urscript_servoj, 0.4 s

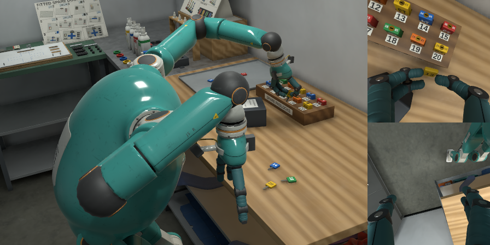R joints 127 146 -68 128 122 -115 -72, 202 -464 254, 0 0 -100, 0 100 0, 126, tips 0 -75 146, 12 74 147, -12 74 147. L joints 118 78 -89 100 -93 72 -9, 603 286 110, 32 5 -95, 51 -85 13, 18, tips 0 19 130, 12 -17 131, -12 -14 130. Torso joints 387. Base. Camera 25 -1227 818, 10 89 -45, 99 -15 -8
servoj([2.2157, 2.5399, -1.1820, 2.2406, 2.1265, -2.0148, -1.2607]) # right
rq_move(0) # right
set_thumb([0.000, -0.075, 0.146]) # right
set_index([0.012, 0.074, 0.147]) # right
set_middle([-0.012, 0.074, 0.147]) # right
servoj([2.0576, 1.3662, -1.5457, 1.7378, -1.6308, 1.2567, -0.1513]) # left
rq_move(219) # left
set_thumb([0.000, 0.019, 0.130]) # left
set_index([0.012, -0.017, 0.131]) # left
set_middle([-0.012, -0.014, 0.130]) # left
set_torso([0.387])
set_base([0.000, 0.000, 0.0000])

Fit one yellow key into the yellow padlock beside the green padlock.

servoj([2.2155, 2.5392, -1.1810, 2.2400, 2.1265, -2.0157, -1.2605]) # right
servoj([2.0079, 1.4827, -1.5689, 1.6574, -1.8705, 1.0111, -0.2494]) # left
rq_move(251) # left
set_thumb([0.000, 0.016, 0.129]) # left
set_index([0.012, -0.012, 0.129]) # left
set_middle([-0.012, -0.012, 0.129]) # left
